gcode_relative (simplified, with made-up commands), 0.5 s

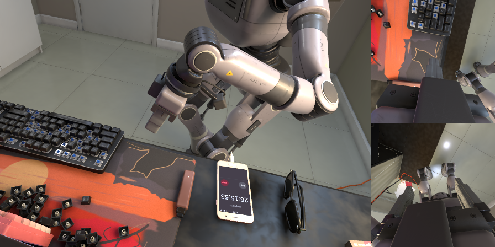R 341 3 322, 0 0 -100, 0 -100 0, 94. L 501 396 102, 33 -20 -92, -57 -82 -2, 0. Camera 635 801 485, -35 -67 -65, -92 37 12

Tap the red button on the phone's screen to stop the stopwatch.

T2 G91 G1 X-81.7 Y77.0 Z-13.6 A-0.4 B0.3 C-0.3 S0.0
